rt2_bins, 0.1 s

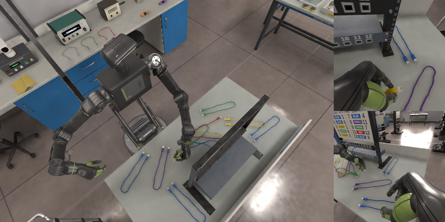R 332 -425 287, -12 63 -77, 98 18 -1, 14, tips 15 26 124, 15 68 125, 7 43 74, -10 41 66, -22 39 59. L 552 -61 91, -31 -61 -73, -93 4 36, 2, tips 15 -34 124, 16 -57 126, 6 -45 62, -10 -43 56, -22 -42 51. Base. Camera 808 -284 1322, -40 29 -87, 67 74 -6

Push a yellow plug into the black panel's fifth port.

0 128 128 128 128 128 128 219 128 128 128 128 128 128 128 128 128 128 128 128 128 128 128 127 128 131 128 128 128 255 128 128 128 128 128 128 128 128 128 128 128 128 128 128 128 128 128 128
